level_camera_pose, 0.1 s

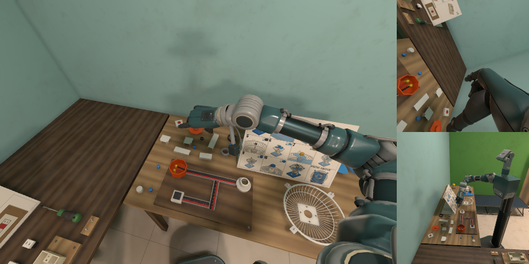R -9 437 396, -18 87 46, -98 -22 3, 72, tips 15 -12 123, 15 105 124, 6 43 74, -10 40 67, -21 39 60. Base. Camera 726, 0 75 66, 100 0 0
R498609349482587546402478503072t500500500i500500500m500500500r500500500l500500500 B500500500

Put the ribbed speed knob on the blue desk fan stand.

R498609349481587546403478503072i501500500m500500501r500500499 B506515507
